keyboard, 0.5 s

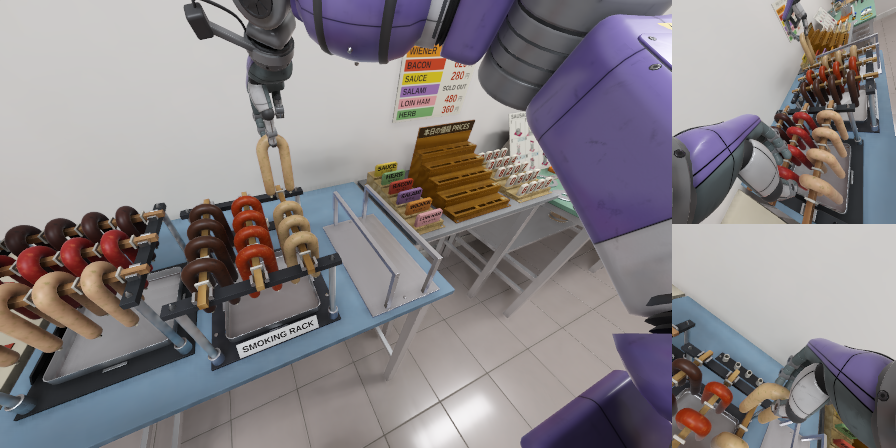R -127 150 440, 2 100 -3, -42 3 91, 18, tips 15 30 124, 24 62 126, 7 63 125, -11 43 56. L -529 193 154, 0 100 0, -39 0 -92, 30, tips 15 -24 125, 24 -69 125, 6 -69 125, -10 -40 66. Base. Camera 1312, 0 64 76, 100 0 0

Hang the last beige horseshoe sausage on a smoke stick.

R> f27 i1 e2 l1 x15
